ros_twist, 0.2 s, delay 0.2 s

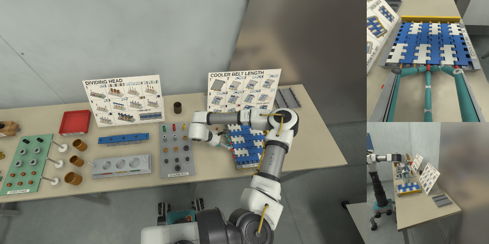R 443 -313 29, 3 -70 -72, -88 32 -35, 6, tips 0 -10 199, 9 7 199, -6 4 198. Base. Head -6 60. Camera 68 -9 996, 49 -5 -87, -10 -99 0

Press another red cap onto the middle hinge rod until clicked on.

twist: {linear: {x: -0.003, y: -0.008, z: 0.000}, angular: {x: 0.00, y: 0.01, z: 0.16}}
gripper: {position: 0.000}
thumb: {thumb_x: 0.000, thumb_y: 0.000, thumb_z: 0.000}
index: {index_x: 0.000, index_y: 0.000, index_z: 0.000}
middle: {middle_x: 0.000, middle_y: 0.000, middle_z: 0.000}
cmd_vel: {linear: {x: 0.000, y: 0.000}, angular: {z: 0.00}}
head: {pan: 0.00, tilt: 0.00}
